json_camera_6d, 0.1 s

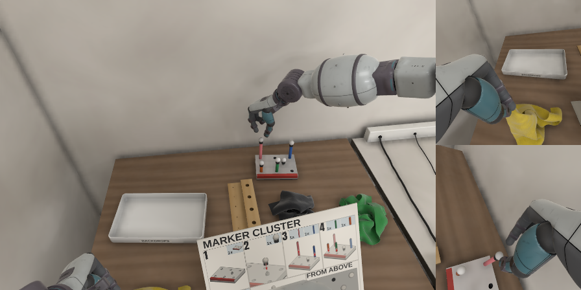R 166 -56 1189, 10 76 64, -71 -40 58, 14, tips 21 34 153, 23 83 155, 8 55 92. L -240 328 705, 35 62 70, 48 52 -71, 0, tips 13 -51 152, 27 -55 152, 6 -65 157. Base. Camera 931, -6 -74 -66
{"right": {"position": [0.166, -0.056, 1.189], "rotation": [-0.697, 0.513, -0.501, -0.710, -0.398, 0.581], "gripper": 0.014, "thumb": [0.021, 0.034, 0.153], "index": [0.023, 0.083, 0.155], "middle": [0.008, 0.055, 0.092]}, "left": {"position": [-0.240, 0.328, 0.705], "rotation": [0.803, -0.584, 0.119, 0.482, 0.519, -0.706], "gripper": 0.000, "thumb": [0.013, -0.051, 0.152], "index": [0.027, -0.055, 0.152], "middle": [0.006, -0.065, 0.157]}, "base": [0.000, 0.000, 0.000]}

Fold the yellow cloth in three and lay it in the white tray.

{"right": {"position": [0.165, -0.058, 1.183], "rotation": [-0.701, 0.498, -0.510, -0.708, -0.403, 0.580], "gripper": 0.015, "thumb": [0.021, 0.034, 0.153], "index": [0.023, 0.082, 0.155], "middle": [0.008, 0.055, 0.092]}, "left": {"position": [-0.241, 0.319, 0.701], "rotation": [0.809, -0.578, 0.112, 0.475, 0.529, -0.704], "gripper": 0.000, "thumb": [0.024, -0.073, 0.144], "index": [0.028, -0.045, 0.148], "middle": [0.007, -0.053, 0.150]}, "base": [0.000, 0.000, 0.000]}
